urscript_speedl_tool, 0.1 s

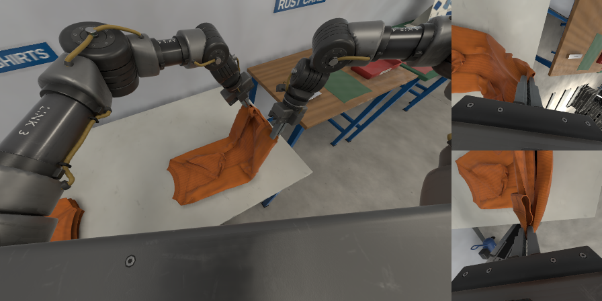R 174 449 346, -22 95 -21, 86 29 42, 5. L 84 450 509, 45 87 22, 78 -50 38, 3. Base. Head -5 58. Camera 733, 0 85 53, 100 0 0

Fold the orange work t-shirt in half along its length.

speedl(in_tool([-0.027, 0.032, -0.005, 0.00, 0.00, 0.00]), a=5) # right
rq_move(251) # right
speedl(in_tool([-0.028, 0.034, 0.026, 0.00, 0.00, 0.00]), a=5) # left
rq_move(252) # left
set_base([0.000, 0.000, 0.06])
set_head([0.00, 0.00])
